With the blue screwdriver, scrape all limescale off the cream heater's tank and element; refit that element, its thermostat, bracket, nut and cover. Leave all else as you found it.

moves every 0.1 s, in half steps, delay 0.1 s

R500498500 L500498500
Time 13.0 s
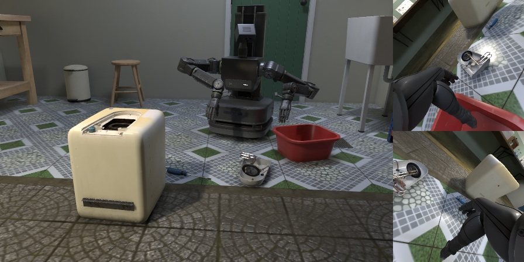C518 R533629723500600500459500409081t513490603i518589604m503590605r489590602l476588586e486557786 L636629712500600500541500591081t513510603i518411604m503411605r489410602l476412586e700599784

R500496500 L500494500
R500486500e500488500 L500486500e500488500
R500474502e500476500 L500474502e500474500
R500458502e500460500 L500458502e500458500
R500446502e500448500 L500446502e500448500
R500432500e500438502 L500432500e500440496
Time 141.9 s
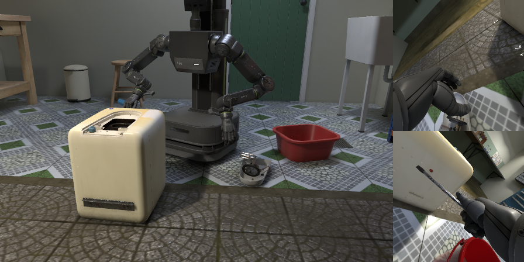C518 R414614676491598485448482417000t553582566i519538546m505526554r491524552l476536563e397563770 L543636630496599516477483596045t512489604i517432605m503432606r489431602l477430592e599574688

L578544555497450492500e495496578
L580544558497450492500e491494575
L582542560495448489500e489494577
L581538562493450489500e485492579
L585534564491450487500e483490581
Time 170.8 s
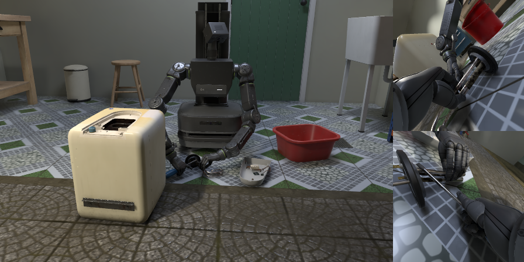C518 R484692646503597522581511443000t553583564i519538546m505525553r491524552l476536563e446610709 L513684651451585482584552517000t513468603i518453605m504458604r490461602l477455591e590629718

R497502508498492504500
hold
R500504504498494504500
R499504490496512504500
R501500478495524506500
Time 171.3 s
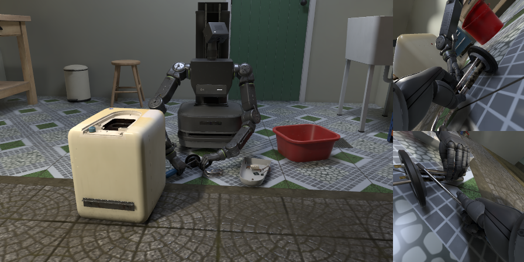C518 R484692646502597522581511443000t553583564i519538546m505525553r491524552l476536563e446610710 L513684651451585481584552517000t513468603i518453605m504458604r490461602l477455591e590629718

R501482476495524506500e485482494
R503464478493514507500
R505452478485496510500 Li498525487m501518487r501505497
R505448476478482514500
R507450473472472517500
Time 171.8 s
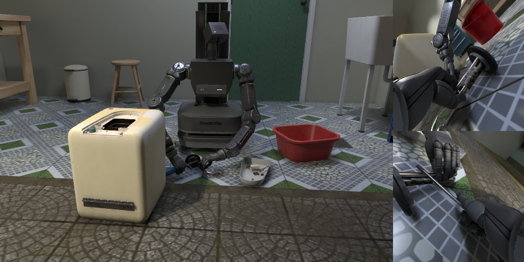C518 R484688643501598519575512435000t553582565i519538546m505525553r491523552l476536563e443607709 L513684650451585482584552517000t513468603i518453605m504458604r489461602l477455591e590629718

R507452473468468518500
R507452471466466518500
R507452471466464518500
R508452469466464518500
R507454471466464518500
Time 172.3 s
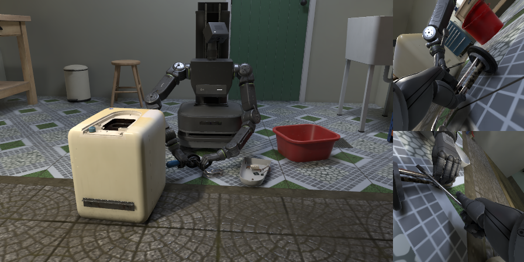C518 R485679636488599498586509449000t553582565i519538546m505525553r491523552l476536563e440602707 L513684650451585482584552517000t513468603i517453605m504458604r489461602l477455591e590629718

R508454469465464520500
R507454471465464520500
R505454470467464520500
R505456470468466518500 Lr502506497l500501500
R504468480476476513500
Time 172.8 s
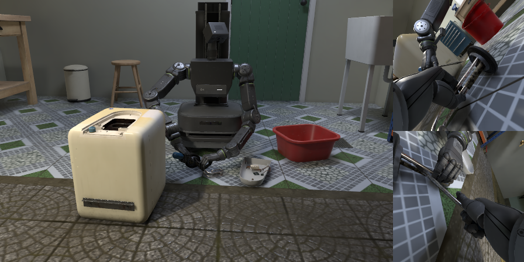C518 R486670630480594471594511469000t553582565i519538546m505525553r491523552l476536563e438598706 L513684650451585482584552517000t513468603i517453605m504458604r489461602l477455591e590629718

hold
hold
Lr501505497l501502499
hold
hold
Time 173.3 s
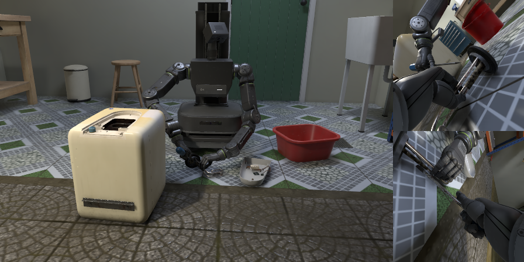C518 R486666627478589460596514478000t553582565i519538546m505525553r491523552l476536563e437597706 L513684650451585482584552517000t513468603i517453605m504458604r490461602l476455591e590629718

hold
R500500500
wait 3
R497518512500498500500
R494534521500496498500
R488536531
R486526533e480504518
R489514525 Lt500464479l502502500
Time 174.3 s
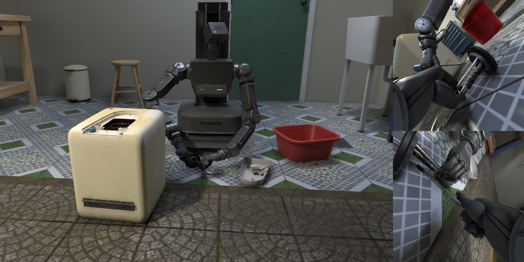C518 R486670630479589459597513479000t553582565i519538546m505525553r491523552l476536563e436598707 L513684650451585482584552517000t513468603i517453605m504458604r490461602l476455591e590629718

hold
hold
R500500504
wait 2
R500516504
R501530506
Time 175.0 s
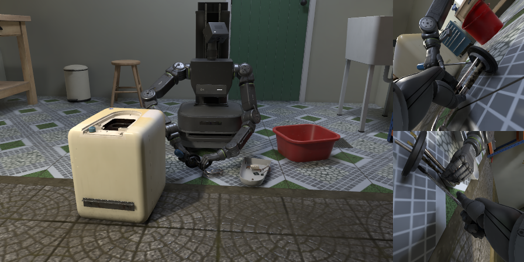C518 R484671632480589460597513479000t552582565i519538546m505525553r491523552l476536562e434598709 L513684650451585482584552517000t514468603i517453605m504458604r490461602l477455591e590629718

R511526511r499501495
R518510516 Lt500464478r500504498l502503499
R518484516
R510464515l500499497
R499456508
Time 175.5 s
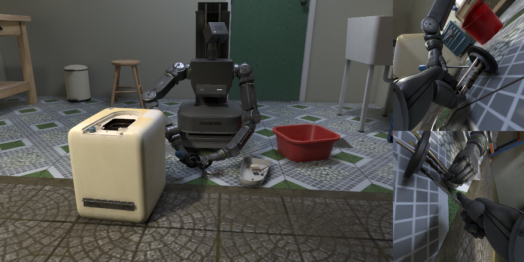C518 R486674634479589460597513478000t552582565i519539546m505526553r491523552l476536562e435600709 L513684651451585482584552517000t514468603i517453605m504458604r489461602l477455591e590629718

R488462503
R483486494
R483512490
R489534491
R497544494
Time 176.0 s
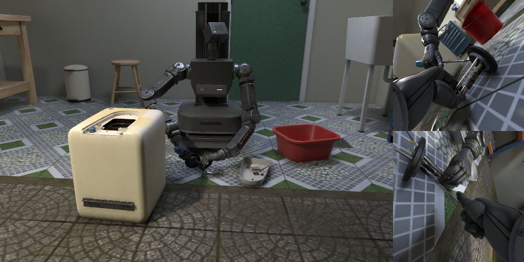C518 R485669633479589459597513478000t552582565i519539546m505526553r491523552l476535562e432597710 L513684650451585482584552517000t514468603i517453605m504458604r489461602l477455591e590629718

R510536501
R519518510
R520492514
R515470514
R501458508
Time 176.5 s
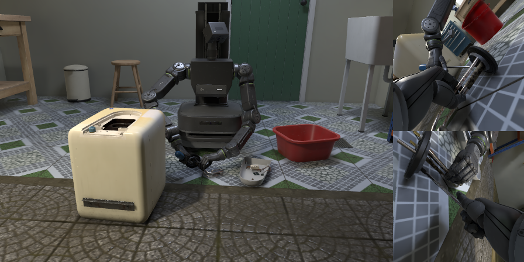C518 R486674633479589460597513479000t552582565i519539546m505526553r491523552l476535562e435600709 L513684650451585482584552517000t514468603i517453605m504458604r489461602l477455591e590629718

R492458503 Li498525486m501517487r502505498l501502499
R484480498
R483504492
R487528490
R493542491e521514490
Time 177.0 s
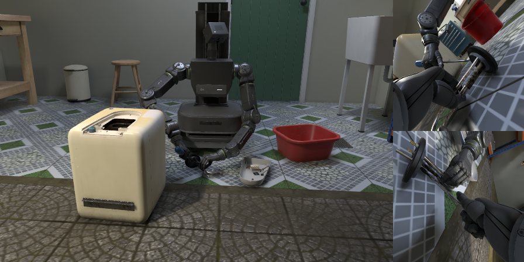C518 R485669634479589459597513478000t552582565i519539546m505526553r491523552l476535562e432598710 L513684650451585482584552517000t514468603i518453605m504458604r490461602l477455591e590629718

R508540499
R519526508
R521498512
R515474514 Li498524487
R505458511
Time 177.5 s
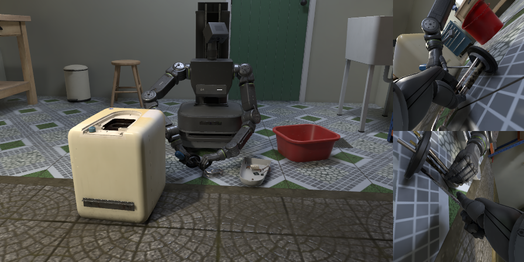C518 R486675633479589460597513479000t552582565i519539546m505526553r491523552l476535562e435600709 L513684650451585482584552517000t514468603i518453605m504458604r490461602l477455591e590629718

R495456506
R486474498
R481496492
R483524490
R489538491
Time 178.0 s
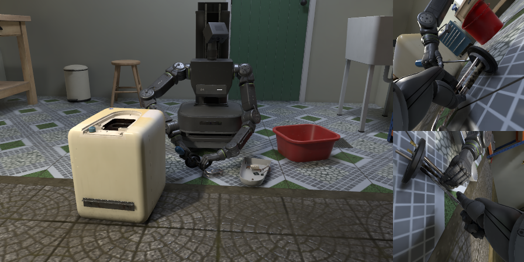C518 R485669634479589459597513478000t552582565i519539546m505526553r491523552l476535562e432597710 L513684650451585482584552517000t514468603i518453605m504458604r490461602l477455591e590629718

R497536494
hold
hold
hold
hold
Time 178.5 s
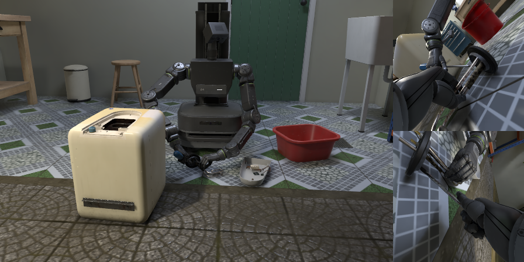C518 R484674632480589460597513479000t552582565i519539546m505526553r491523552l476535562e435600709 L513684650451585482584552517000t514468603i517453605m504458604r490461602l477455591e590629718

hold
R511506505
R521510510
R523496513
R515474514
R505456511
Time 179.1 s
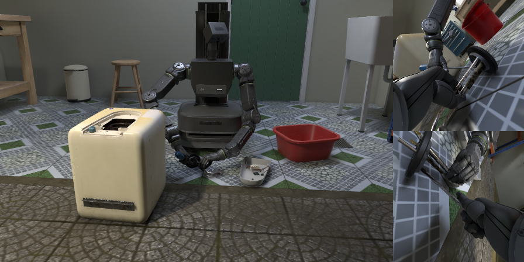C518 R486675633479589460597513479000t552582565i519539546m505526553r491523552l476535562e435600709 L513684650451585482584552517000t514468603i517453605m504458604r490461602l477455591e590629718

R499450508
R488468501
R481488492
R484508484
R494518479
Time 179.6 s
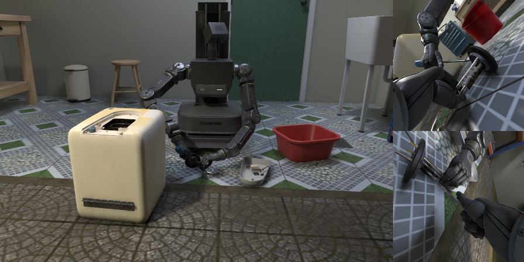C518 R486669634479589459597513479000t552582565i519539547m505526553r491523552l476535562e432597710 L513684650451585482584552517000t514468603i517453605m504458604r490461602l477455591e590629718

R509514471 Li498524488m501517488r501506497l502503499
R516498464
R515458461e521478472
R510422465496498500500
R512420483486490496500
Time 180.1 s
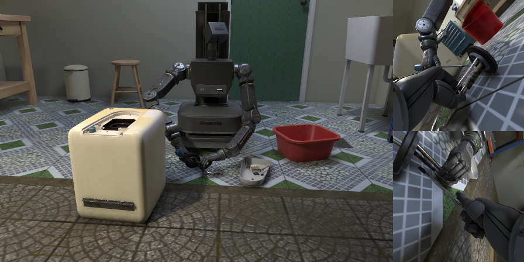C518 R486670628480589460597513479000t553582565i519539546m505526553r491523552l476535562e437598707 L513684650451585482584552517000t514468603i518453605m504458604r490461602l477455591e590629718

R516438504477480491500
R518460518467474488500
R521472527463470486500
R521476529461470485500
R521478531461468485500
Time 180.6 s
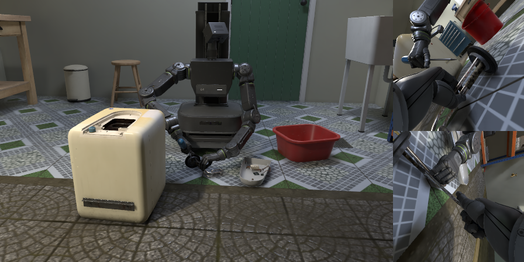C518 R489658628490583445599506489000t553582565i519539546m505526553r491523552l476535562e431595709 L513684650451585482584552517000t514468603i518453605m504458604r490461602l477455591e589629718

R521478529459470485500
R521478529459470485500
R521478527461470485500
R521478527461470485500
R521478527459468485500
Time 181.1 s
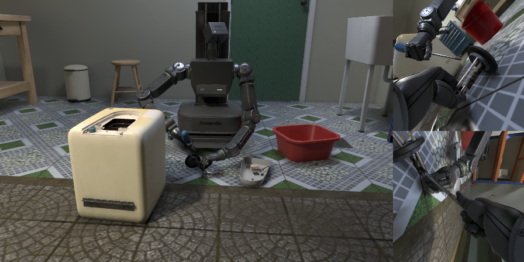C518 R494653633510566426599496510000t553582565i519539546m505526553r491523552l476535562e426600718 L513684650451585482584552517000t514468603i518453605m504458604r490461602l477455591e589629718

R519480524459468485500
R517480524457468485500
R517480524457470485500
R519480524457470485500
R521478525459470485500
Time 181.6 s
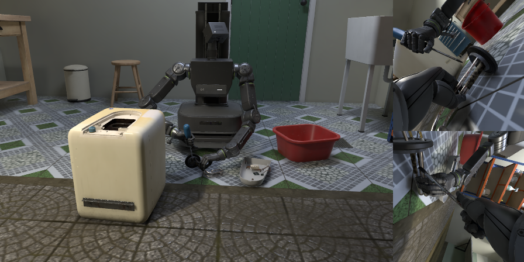C518 R499649637533543416594492532000t553582565i519539546m505526553r491523552l476535562e429614729 L513684650451585482584552517000t514468603i518453605m504458604r490461602l477455591e589629718

R522478523459468485500e547552526
R520480520461470485500e563560525
R514486516471478489500e558550521
hold
hold
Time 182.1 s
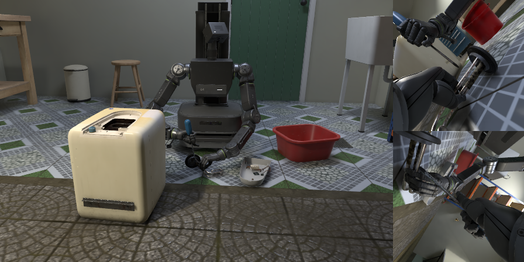C518 R503644642553517417585494552000t553582565i519539546m505526553r491523552l476535562e438624734 L513684650451585482584552517000t514468603i518453605m504458604r490461602l477455591e589629718

R502500502
hold
hold
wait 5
R494504499504514500500
R488510499508528501500
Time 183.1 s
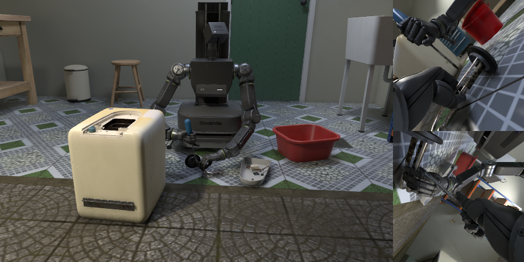C518 R504644642554514417584494554000t553582565i519539546m505526553r491523552l476535562e440626735 L513684650451585482584552517000t514468603i518453605m504458604r490461602l477455591e589629718

R482514500510540503500
R480516500512546503500
R480516500512548503500
R480516498512548501500 Li498525486r501506496l503503499
R480518498512548501500e468484516
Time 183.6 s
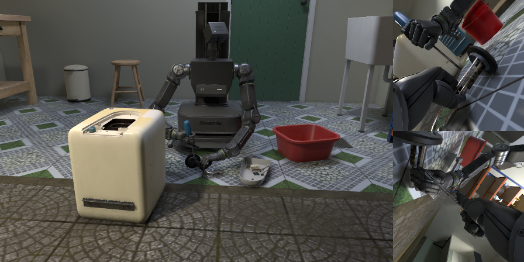C518 R500646641534520408594493533000t553582565i519539546m505526553r491523552l476535562e438627742 L513684650451585482584552517000t514468603i518453605m504458604r490461602l477455591e589629718

R482520500512544501500e458472501
R489528505508534501500
R497540510504522500500
R507546513502512500500
R513548514
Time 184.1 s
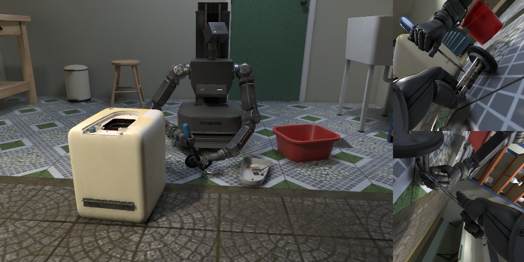C518 R497651641508527404599492506000t553582565i519539546m505526553r491523552l476535562e434625744 L513684650451585482584552517000t514468603i517454605m504458604r490461602l478455591e589629718

R521532512
R525516513
R529500513
R528494515
R523494513 Li498524488r501505497l501502499
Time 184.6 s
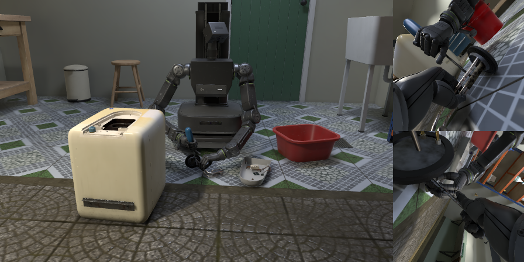C518 R500657644506527404600493504000t553581566i519539546m505525553r491523552l476535562e438629747 L513684650451585482584552517000t514468603i517454605m504458604r490461602l478455591e589629718

hold
Rt496502500
Rt495502499
hold
Rt496502499
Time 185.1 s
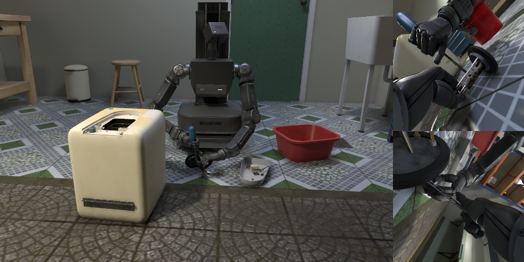C518 R502656645506526404600495504000t552582567i519538546m504525554r490523552l476535562e435626744 L513684651451585482584552517000t514468603i518453605m504458604r490461602l477455591e590629718

R508498503t496502499
R511498507510498497500
R505504511518498500500
R494508513526498503500
R488514515532498506500
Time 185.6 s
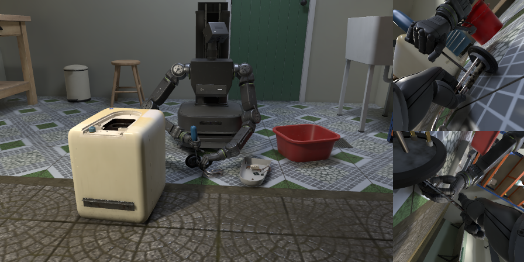C518 R504656645507528404600496506000t546584565i519538545m504524554r490523552l476535562e431620738 L513684651451585482584552517000t514468603i518453605m504458604r490461602l477455591e590629718

R490516519537496508500t499500500
R492516519539496511500
R497510506522500505500e492442451
R503502490499506494500e509504493
R513494475480510484500
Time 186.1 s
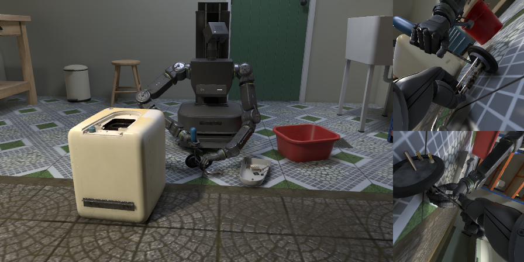C518 R503659647507543410600502509000t545584565i519538546m504524554r490523552l476535562e424603723 L513684651451585482584552517000t514468603i518453605m504458604r490461602l477455591e590629718

R516492468467512476500
R515490461461516475500t501500500
R512494467463516476500t502499501e552576534 Lr501504498l502503499
R506498487482510486500t503499501
R501502506504502496500t503499501
